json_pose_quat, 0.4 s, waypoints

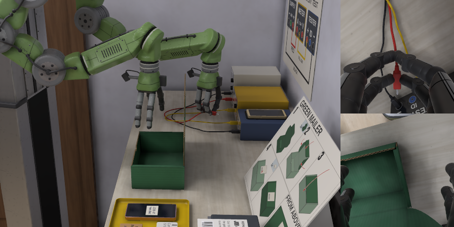R 381 -77 138, 0 0 -100, 0 100 0, 126, tips 18 -74 147, 18 74 147, -18 74 147, -18 -74 147. L 527 158 78, -3 1 -100, 39 92 0, 0, tips 19 1 146, 18 -8 147, -18 -10 146, -18 11 145. Base. Camera 788 -1403 719, -23 89 -38, 97 25 0
{"right": {"position": [0.381, -0.077, 0.138], "rotation": [0.000, 0.000, -1.000, 0.000], "gripper": 0.126, "thumb": [0.018, -0.074, 0.147], "index": [0.018, 0.074, 0.147], "middle": [-0.018, 0.074, 0.147], "ring": [-0.018, -0.074, 0.147]}, "left": {"position": [0.527, 0.158, 0.078], "rotation": [0.014, -0.198, -0.980, -0.002], "gripper": 0.000, "thumb": [0.019, 0.001, 0.146], "index": [0.018, -0.008, 0.147], "middle": [-0.018, -0.010, 0.146], "ring": [-0.018, 0.011, 0.145]}, "base": [0.000, 0.000, 0.000]}

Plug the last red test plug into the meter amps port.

{"right": {"position": [0.381, -0.076, 0.137]}, "left": {"position": [0.527, 0.299, 0.068], "rotation": [0.022, 0.029, -0.999, -0.001], "thumb": [0.019, -0.031, 0.122], "index": [0.018, 0.038, 0.110], "middle": [-0.018, 0.031, 0.114], "ring": [-0.018, -0.030, 0.116]}}
